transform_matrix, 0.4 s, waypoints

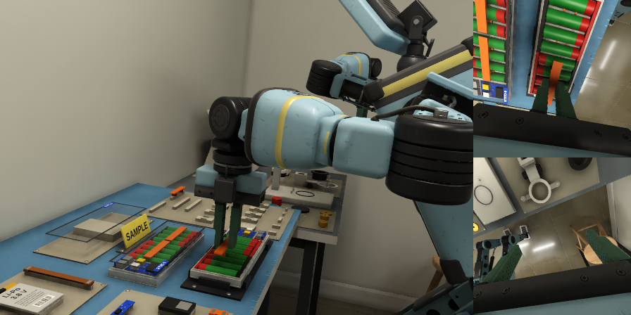R 305 -546 205, 0 0 -100, 0 -100 0, 110. L 362 491 64, 0 0 -100, -99 -14 0, 13. Base. Camera 80 1152 341, 38 -91 -18, -91 -40 9
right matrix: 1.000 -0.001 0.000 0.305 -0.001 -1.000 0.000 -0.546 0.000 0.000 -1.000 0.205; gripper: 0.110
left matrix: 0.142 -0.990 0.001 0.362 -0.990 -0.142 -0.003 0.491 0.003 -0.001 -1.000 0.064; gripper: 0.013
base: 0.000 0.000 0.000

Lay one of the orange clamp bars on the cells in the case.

right matrix: 1.000 0.000 -0.001 0.305 0.000 -1.000 0.000 -0.546 -0.001 0.000 -1.000 0.205
left matrix: 0.143 -0.990 0.001 0.360 -0.990 -0.143 -0.003 0.493 0.003 -0.001 -1.000 0.054; gripper: 0.007
